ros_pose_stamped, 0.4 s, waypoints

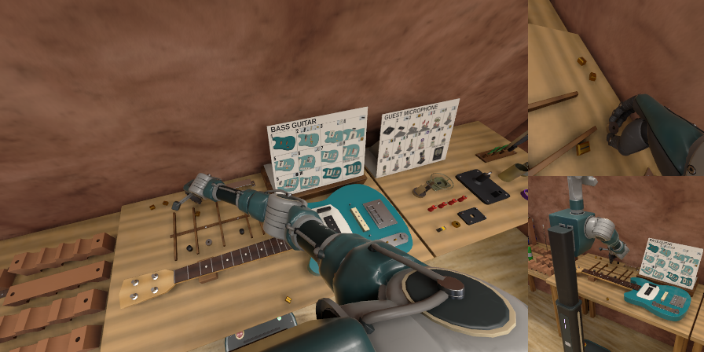R 626 128 26, 0 0 -100, 87 49 0, 17, tips 15 31 124, 24 64 125, 6 64 125, -9 40 60, -21 40 54. Base. Head -17 53. Camera 126 -23 770, 58 -18 -80, -30 -95 0
pose: {position: {x: 0.6255, y: 0.1281, z: 0.0258}, orientation: {x: 0.505, y: 0.863, z: 0.001, w: 0.001}}
gripper: {position: 0.0173}
thumb: {thumb_x: 0.0148, thumb_y: 0.0313, thumb_z: 0.1240}
index: {index_x: 0.0242, index_y: 0.0637, index_z: 0.1252}
middle: {middle_x: 0.0063, middle_y: 0.0637, middle_z: 0.1247}
ring: {ring_x: -0.0093, ring_y: 0.0396, ring_z: 0.0596}
little: {little_x: -0.0210, little_y: 0.0397, little_z: 0.0537}
base: {forward: 0.0000, left: 0.0000, turn_left: 0.000}
head: {pan: -0.301, tilt: 0.921}

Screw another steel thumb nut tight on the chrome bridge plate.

pose: {position: {x: 0.6258, y: 0.1273, z: 0.0864}, orientation: {x: 0.505, y: 0.863, z: 0.000, w: 0.000}}
gripper: {position: 0.0024}
thumb: {thumb_x: 0.0159, thumb_y: 0.0429, thumb_z: 0.1208}
index: {index_x: 0.0229, index_y: 0.0563, index_z: 0.1233}
middle: {middle_x: 0.0063, middle_y: 0.0588, middle_z: 0.1226}
ring: {ring_x: -0.0099, ring_y: 0.0406, ring_z: 0.0571}
little: {little_x: -0.0214, little_y: 0.0415, little_z: 0.0506}
head: {pan: -0.303, tilt: 0.921}
